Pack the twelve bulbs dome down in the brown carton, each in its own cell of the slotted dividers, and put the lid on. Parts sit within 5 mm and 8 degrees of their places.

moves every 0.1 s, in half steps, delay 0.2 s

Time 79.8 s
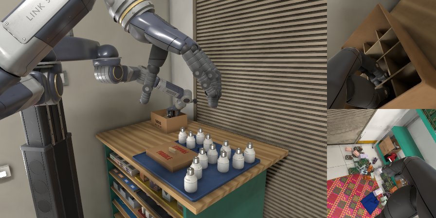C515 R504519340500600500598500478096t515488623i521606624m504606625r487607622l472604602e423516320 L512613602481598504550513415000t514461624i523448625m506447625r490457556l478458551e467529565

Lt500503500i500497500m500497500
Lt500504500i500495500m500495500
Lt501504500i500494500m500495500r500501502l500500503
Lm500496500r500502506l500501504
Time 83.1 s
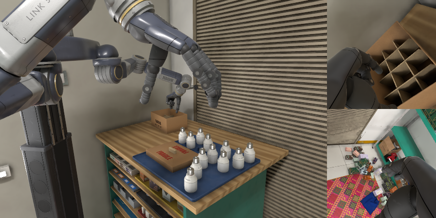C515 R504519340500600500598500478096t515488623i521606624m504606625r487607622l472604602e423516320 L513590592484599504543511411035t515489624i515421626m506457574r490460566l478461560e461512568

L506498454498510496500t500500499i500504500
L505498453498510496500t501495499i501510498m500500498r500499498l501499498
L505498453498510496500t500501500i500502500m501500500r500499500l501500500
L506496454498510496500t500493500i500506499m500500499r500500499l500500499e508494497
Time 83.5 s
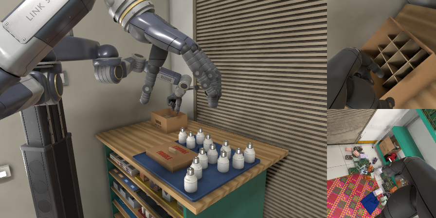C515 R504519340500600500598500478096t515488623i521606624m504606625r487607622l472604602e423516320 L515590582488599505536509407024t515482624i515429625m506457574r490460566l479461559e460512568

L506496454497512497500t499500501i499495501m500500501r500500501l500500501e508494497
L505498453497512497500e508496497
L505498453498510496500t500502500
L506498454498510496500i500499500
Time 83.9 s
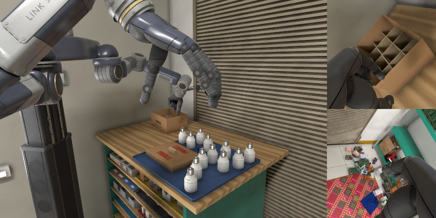C515 R504519340500600500598500478096t515488623i521606624m504606625r487607622l472604602e423516320 L517589572491599504528507404022t515479625i515428625m506457574r490460566l479461559e461510568

L506498454498510496500
L505498453497512497500
L505498453497512497500
L506498454498510496500e517500493
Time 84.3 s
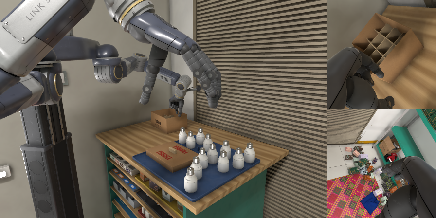C515 R504519340500600500598500478096t515488623i521606624m504606625r487607622l472604602e423516320 L519589561494600504521505402023t515480624i515427626m506457574r490460566l479461560e463511567

L506498454498510496500e517498493
L505498456497510497500e518498492
L506498452497512497500
L507502444496514496500
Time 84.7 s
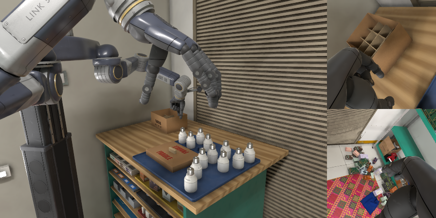C515 R504519340500600500598500478096t515488623i521606624m504606625r487607622l472604602e423516320 L520589551497600503513503401023t515480624i515427626m506457574r490460566l479461560e467511565

L507512442496514496500
L506528457498510496500
L503538476499506499500e523520489
L500526492499502499500
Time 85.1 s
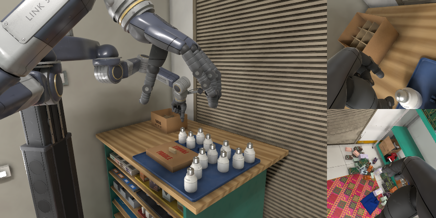C515 R504519340500600500598500478096t515488623i521606624m504606625r487607622l472604602e423516320 L522592540500600501503501400023t515480624i515427626m506457574r490460566l479461560e472514563

hold
hold
hold
L499516501
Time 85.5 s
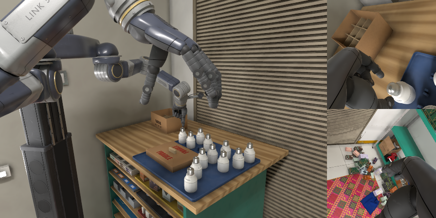C515 R504519340500600500598500478096t515488623i521606624m504606625r487607622l472604602e422516320 L523595539500600500503500400023t515480624i515427626m506457574r490460566l479461560e473516563

L500536503
L500542503
L499534501
L497520500
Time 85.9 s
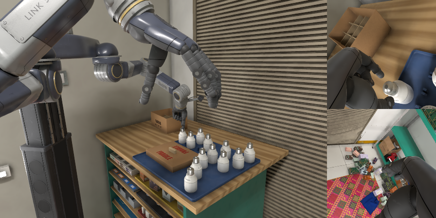C515 R504519340500600500598500478096t515488623i521606624m504606625r487607622l472604602e422516320 L523601539500600500503500400023t515480624i515427626m506457574r490460566l479461560e474520562

hold
hold
Lt500496500i500505500
Lt500488500i500512500
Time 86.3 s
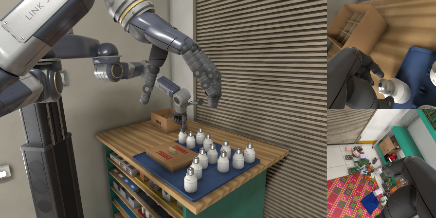C515 R504519340500600500598500478096t515488623i521606624m504606625r487607622l472604602e422515320 L523604539500600500503500400023t515480624i515427626m506457574r490460566l479461560e474521562

hold
Lt500497500i500504499
Lt500497499i501505498m500500498r500500497l500500498
Lt500494498i501508498m500500497
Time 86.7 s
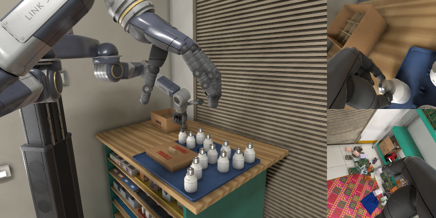C515 R504519340500600500598500478096t515488623i521606624m504606625r487607622l472604602e422515320 L523604539500600500503500400012t515472625i515435626m506457574r490460566l479461560e474521562

Li501506499m500500497r500500497l500500497
Lt501493499m500500497r500500497
L497496500t501494499m500500497l501499498
L497474500m500500497r500499498l501499498
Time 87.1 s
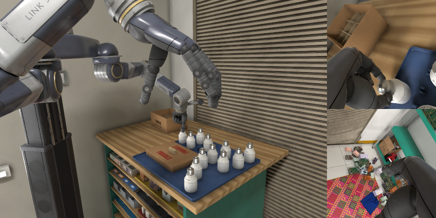C515 R504519340500600500598500478096t515488623i521606624m504606625r487607622l472604602e422515320 L523604539500600500503500400011t515472624i515436626m506457571r490460562l478461557e474521562

L499448501
Re504500498 L497422500e490454505
L497402503e488442505
L496398513e474438508
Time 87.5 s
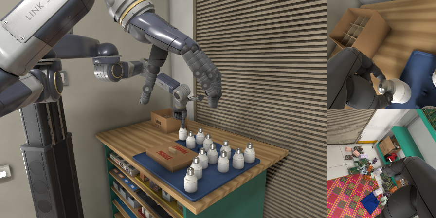C515 R504519340500600500598500478096t515488623i521606624m504606625r487607622l472604602e422516320 L523594539500600500503500400011t515472624i515435626m506457568r490459561l479460555e472515563

L493406529500502500500
L488434559
L483462587500502500500
L480486600500504500500e429484519
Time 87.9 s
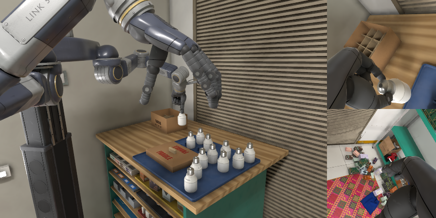C515 R504519340500600500598500478096t515488623i521606624m504606625r487607622l472604602e423516320 L522575546500600500502500400011t515472624i515435626m506457568r490459560l479460555e463504566

L481498604500504500500e433486515
L481504604500504500500e435494512
L480502603e441500509
L481500602500504500500e445504507
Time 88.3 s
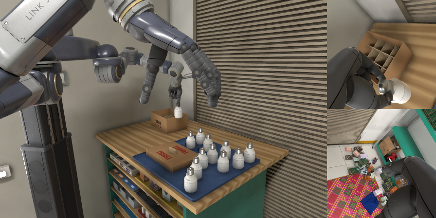C515 R504519340500600500598500478096t515488623i521606624m504606625r487607622l472604602e423516320 L518573568500600500499500400011t515472624i515435626m506457568r490459560l479460555e447501570

L480502603e453502504
L480502603501504499500e463504502
L480502603e468512503
L480502603501504499500e476514503
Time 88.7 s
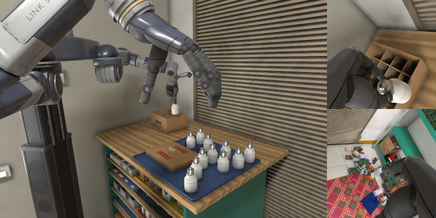C515 R504519340500600500598500478096t515488623i521606624m504606625r487607622l472604602e423516320 L514574591500600500496500400011t515472624i515435626m506457568r490459560l479460555e437502571

L481502602e485514502
L481502602501502499500e490516502
L480502600501504499500e497518503
L480500600e504522504
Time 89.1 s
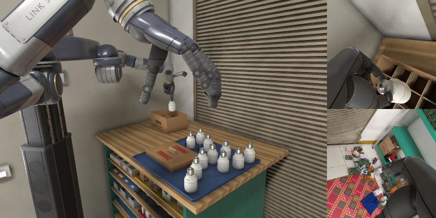C515 R504519340500600500598500478096t515488623i521606624m504606625r487607622l472604602e423516320 L510575614500600500494500400011t515472624i515435626m506457568r490459560l479460555e433505571

L482500597501504499500e514524505
L486502579
L490500556
L494498527
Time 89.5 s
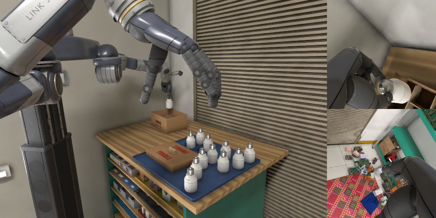C515 R504519340500600500598500478096t515488623i521606624m504606625r487607622l472604602e423516320 L506575635500600500491500400011t515472624i515435626m506457568r490459560l479460555e435510572

L497498506
L500498497
hold
hold
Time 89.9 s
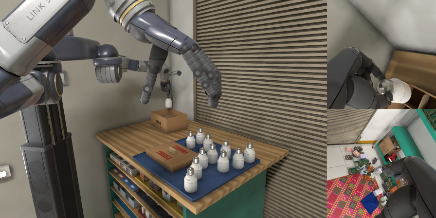C515 R504519340500600500598500478096t515488623i521606624m504606625r487607622l472604602e423516320 L506575639500600500491500400011t515472624i515435626m506457568r490459560l479460555e436511572

hold
hold
L500498497
hold
L499498499
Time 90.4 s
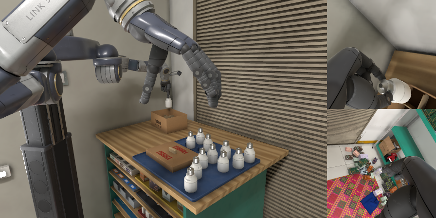C515 R504519340500600500598500478096t515488623i521606624m504606625r487607622l472604602e423516320 L506575638500600500491500400011t515472624i515435626m506457568r490459560l479460555e436511572

hold
hold
L499522499497500500500
L497548497
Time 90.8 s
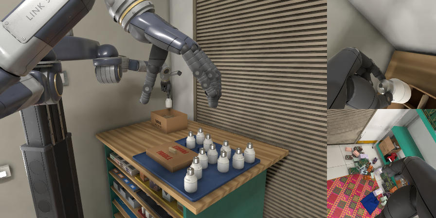C515 R504519340500600500598500478096t515488623i521606624m504606625r487607622l472604602e423516320 L506575638500600500491500400011t515472624i515435626m506457568r490459560l479460555e436512572

L497566497499500501500e510532501
L497572500e514532499
L497572497507500498500e506532500
L495568490512500495500e493530499
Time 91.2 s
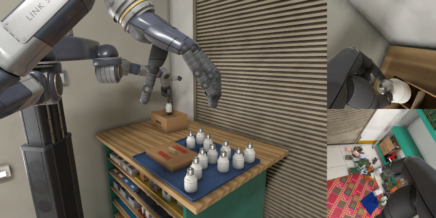C515 R504519340500600500598500478096t515488623i521606624m504606625r487607622l472604602e423516320 L506589638499600498491498400011t515472624i515435626m506457568r490459560l479460555e438518572

L492552488515500495500
L494536489515500495500
L497526492511500497500
L498522496
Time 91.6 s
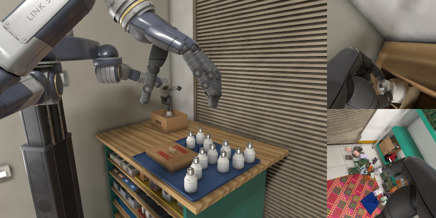C515 R504519340500600500598500478096t515488623i521606624m504606625r487607622l472604602e423516320 L506601637503600509491509401011t515472624i515435626m506457568r490459560l479460555e436524572

L499512499500500500500
hold
hold
Lt500495499i500504499r500500499
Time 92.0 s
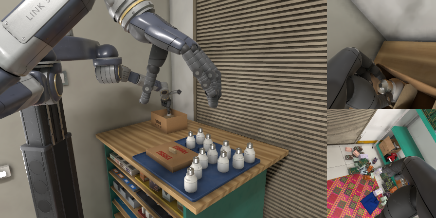C515 R504519340500600500598500478096t515488623i521606624m504606625r487607622l472604602e423516320 L506604636503599511491511401011t515472624i515435626m506457568r490459560l479460555e436526572

Lt500498500i500501500r500500499
L497502497t500501500i500499500r500500501
Lt500502500i500498500r500500501
Lt500504500i500497500
hold
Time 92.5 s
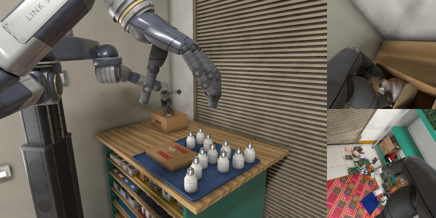C515 R504519340500600500598500478096t515488623i521606624m504606625r487607622l472604602e423516320 L506604636503599510491511401013t515473625i515434626m506457568r490459561l479460555e436526572

Lt500501500m500500502r500500501l500500501
Lm500501503r500500502l500501502
Lm500501503l500502503
Lm500500502r500500502
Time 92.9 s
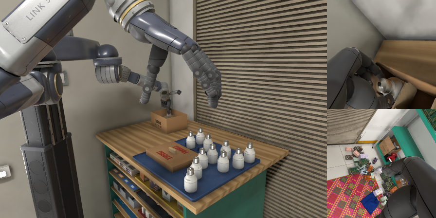C515 R504519340500600500598500478096t515488623i521606624m504606625r487607622l472604602e423516320 L506605636503599510491511401017t515476625i515431626m506457569r491459561l479460555e436526572

Lm500500502r499500502l500500502
L497496500m500500502
Lm500500502r500500502l500500501
Lm500499502l500500501
hold
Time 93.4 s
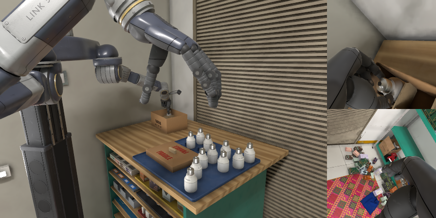C515 R504519340500600500598500478096t515488623i521606624m504606625r487607622l472604602e423516320 L506604636503599510491511401016t515475624i515431626m507458572r490459564l479461559e436526572

hold
L499484499
L499468499
L497452500e493466502
L499444499
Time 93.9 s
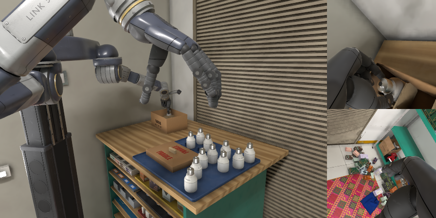C515 R504519340500600500598500478096t515488623i521606624m504606625r487607622l472604602e423516320 L506602636503599511491511401017t515475624i515431626m507457574r490459566l478461559e435524572

L496450499
L497464497
L497480500
hold
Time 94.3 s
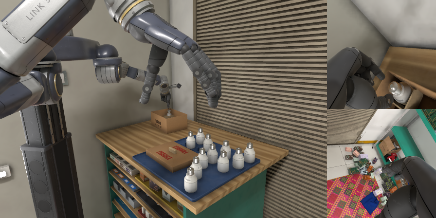C515 R504519340500600500598500478096t515488623i521606624m504606625r487607622l472604602e423516320 L505592636503599511491511401017t515475624i515431626m507457574r490459566l478461559e433518572

hold
hold
L499498499
Lt500504501i500495501m499500505
Lt500515502i500483502m499495523
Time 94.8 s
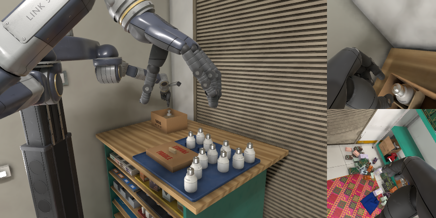C515 R504519340500600500598500478096t515488623i521606624m504606625r487607622l472604602e423516320 L506590636503599510491511401017t515475624i515431626m507457574r490459566l478461559e433517572

Lt500527500i503475500m498472543
Lt500530497i507472497m498449543
Lt500522497i508480497m499447525
Lt500512498m503468507
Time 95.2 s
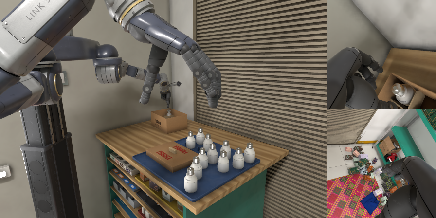C515 R504519340500600500598500478096t515488623i521606624m504606625r487607622l472604602e423516320 L506590636503599510491511401068t515500625i518405627m503431619r490459566l478461559e433517572

Lm502483500
hold
L500498494t500496501i500507501m501505499
L506498478500502500500t500489501i500515501m501511500
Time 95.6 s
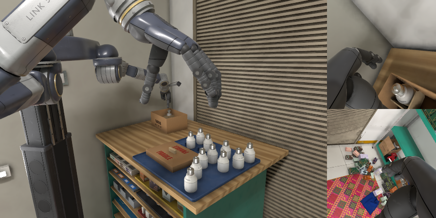C515 R504519340500600500598500478096t515488623i521606624m504606625r487607622l472604602e423516320 L506590636503599510491511401096t515512623i524395624m506395626r490459566l478461559e433517572

L514498461500506500500t500485501i500514500m500512500
L520496442497510500500t500487500i500511500m500512500
L526496429497512500500t500488500i500512500m500512500e500486500
L529496423499512501500t500487500i500513500m500512500e506484500
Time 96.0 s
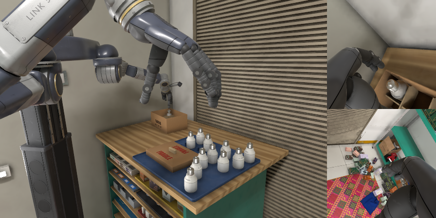C515 R504519340500600500598500478096t515488623i521606624m504606625r487607622l472604602e423516320 L509590628503600509487510401072t515497624i524411625m506409625r490459566l478461559e432517572

L530498422499512501500t500487500i500512500m500512500e508486500
L531498420497514500500t500490500i500505500m500507500
L530496422496514502500t500497500i500503500m500505500
L530498422496512502500t500498500m500503500
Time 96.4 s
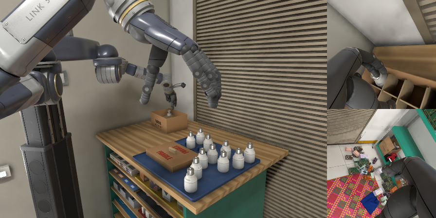C515 R504519340500600500598500478096t515488623i521606624m504606625r487607622l472604602e423516320 L516590611503600508477509403043t515482624i524425625m506423625r490459566l478461559e434514572

L530498422497512500500i500502500m500502500e521496500
L530498422497514500500t500496499i500503499m500502499r500500498l501500498e528490499
L530498422497514500500t500498500i500501500m500501500r500501500l501500500
L528498421497512503500i500499500
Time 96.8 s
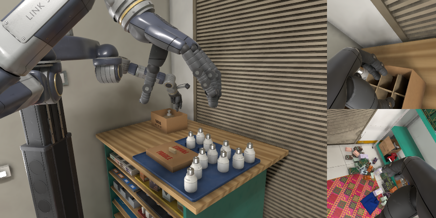C515 R504519340500600500598500478096t515488623i521606624m504606625r487607622l472604602e423516320 L523589594503600506468507406038t515480624i524427625m506426625r490459565l479461559e438513572

L530494422497512503500t500501500l500500501
L530498422497514500500r500500501
L530498422497514500500e542500495
L530498422499512501500e546498493
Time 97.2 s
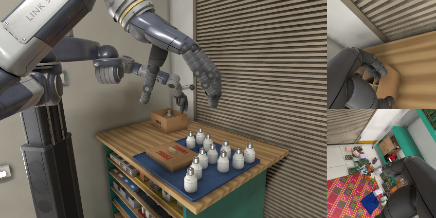C515 R504519340500600500598500478096t515488623i521606624m504606625r487607622l472604602e423516320 L530589577503600504458505409038t515480624i524427625m506427625r490460566l479461559e445514572

L530498422499512501500e548502492
L530498422497512503500e550504489
L531496420496514502500e554502484
L530498422497514500500e553506483
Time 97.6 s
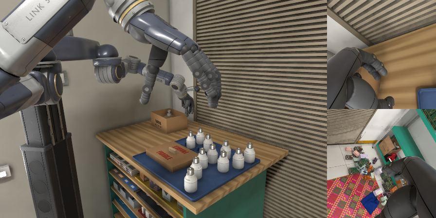C515 R504518340500600500598500478096t515488623i521606624m504606625r487607622l472604602e423516320 L537589560502600503450503413038t515480624i524427625m506427625r490460566l479461559e455513570

L530498422499512501500e554508482
L531502420499512501500e558512477
L530510422499514501500e559512473
L521526444499510501500
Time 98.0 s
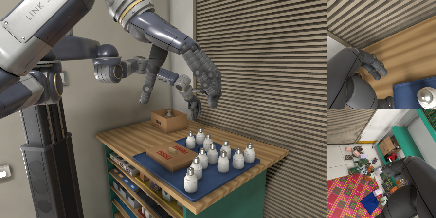C515 R504519340500600500598500478096t515488623i521606624m504606625r487607622l472604602e423516320 L544589542501600501442501419038t515480624i524427625m506427625r490460566l479461559e467515565

L511538470
L502528489499502499500
hold
L496500502
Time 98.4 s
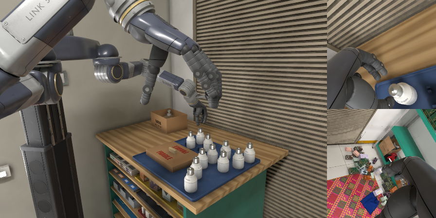C515 R504519340500600500598500478096t515488623i521606624m504606625r487607622l472604602e422516320 L547595533500600500438500422038t515480624i524427625m506427625r490460566l479461559e474519562

hold
hold
hold
L499518501
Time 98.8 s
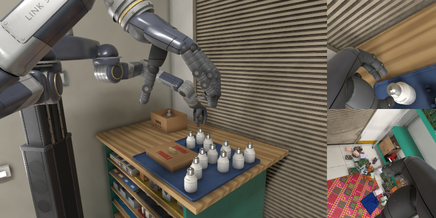C515 R504519340500600500598500478096t515488623i521606624m504606625r487607622l472604602e422516320 L547595533500600500438500422038t515480624i524427625m506427625r490460566l479461559e474520562

L499536501
L497542500e508522494
L497534500500500500500e510518492
L497520500e508510494
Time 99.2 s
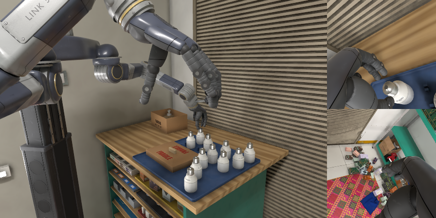C515 R504519340500600500598500478096t515488623i521606624m504606625r487607622l472604602e422516320 L547602534500600500438500422038t515480624i524427625m506427625r490460566l479461559e474523562

hold
L499498501
Lt500497500i500504500m500504500
Lt500489500i500511500m500512500
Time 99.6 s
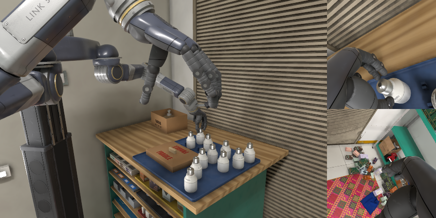C515 R504519340500600500598500478096t515488623i521606624m504606625r487607622l472604602e423516320 L547604533500600500438500422038t515480624i524427625m506427625r490460566l479461559e475524561

Li500511500m500512500
Lt500491500i500505500m500505500
Lt500501500
Lt500497499i500501500m500503499r500500499
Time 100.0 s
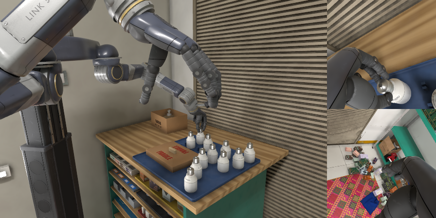C515 R504519340500600500598500478096t515488623i521606624m504606625r487607622l472604602e423516320 L547604534500600500438500422021t515472625i524436625m506436626r490460566l479461559e475524561

Lt501493498i499504499m500506498r500500497l500500498
Lt501489497i499505498m500506497l501500497
Lr500500497
Lt501489497i500505499m499507498r500500497l501499497
Lr500500497
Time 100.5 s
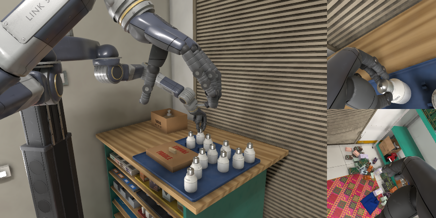C515 R504519340500600500598500478096t515488623i521606624m504606625r487607622l472604602e423516320 L547604534500600500438500422019t515471624i523437625m507437625r490460563l479461557e475524561

Lt500493499i499504500m500505499r500500497l500500498e492532500
Lr500500497l500500498e476566503
L497500500l500500498e473580497
Lt500492498i500503499r499499498l500499498e474582490
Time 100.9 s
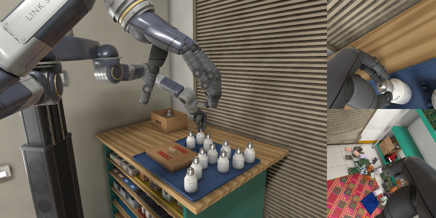C515 R504519340500600500598500478096t515488623i521606624m504606625r487607622l472604602e422516320 L547604533500600500438500422019t515472624i524437626m506437626r491460560l479460554e472531562

Le475582483
Lt500490497i500504498m500506497l500499499e476576479
Lt500489497r500499499l500499499e479572473
Li499505499e481572467
